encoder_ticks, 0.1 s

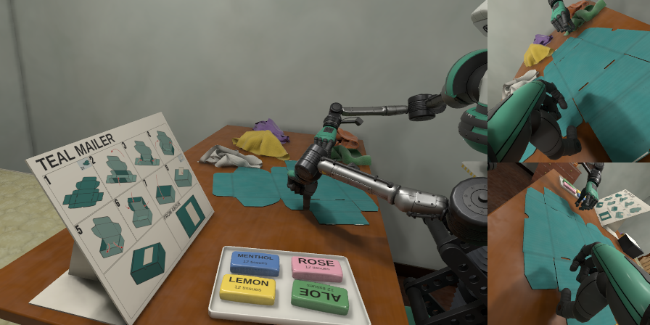R joints 34 61 -33 85 113 -71 -80, 474 -291 33, 4 21 -98, 17 96 21, 18, tips 17 24 106, 17 70 107, 6 43 74, -10 40 66, -21 39 60. L joints 43 37 -40 87 89 -66 -59, 518 103 26, 3 -21 -98, -17 96 -21, 18, tips 16 -24 107, 17 -70 108, 6 -44 74, -10 -40 66, -21 -39 60. Torso joints 234. Base. Camera 478 1004 434, 23 -92 -32, -96 -26 5
2437,2746,1672,3017,3338,1240,1135,18,17,24,106,17,70,107,6,43,74,-10,40,66,-21,39,60,2540,2473,1591,3033,3066,1302,1382,18,16,-24,107,17,-70,108,6,-44,74,-10,-40,66,-21,-39,60,234,0,0,2048

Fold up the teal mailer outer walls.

2421,2713,1661,2976,3322,1257,1094,18,17,24,106,17,70,108,6,44,74,-10,40,66,-21,39,59,2526,2458,1587,2996,3065,1317,1342,18,17,-24,107,16,-70,108,6,-43,74,-10,-40,66,-21,-39,60,234,0,0,2048
